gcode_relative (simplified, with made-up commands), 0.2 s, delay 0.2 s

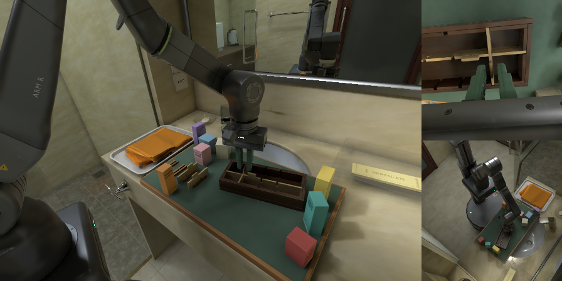R 581 -102 82, 0 0 -100, -47 88 0, 16. Camera 252 -449 463, 46 72 -52, 80 -59 -10

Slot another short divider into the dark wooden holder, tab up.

G91 G1 X-9.0 Y10.5 Z14.8 A0.0 B0.0 C12.9 S22.3
